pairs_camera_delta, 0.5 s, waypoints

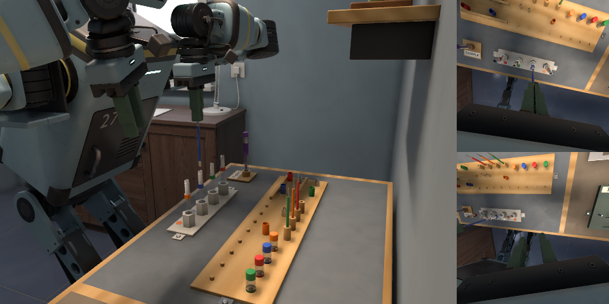R -158 -46 606, 12 86 50, -15 51 -84, 26. L -72 -84 834, 2 96 29, -40 28 -87, 1. Base. Camera 414, -2 -95 -30

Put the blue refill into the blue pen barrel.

R: position x=+0 y=+0 z=+0 | L: position x=+0 y=+7 z=+2 rotation rx=+0.0 ry=+0.0 rz=+0.2 grip=-1 | base forward=+0 left=+0 turn_left=+0.0
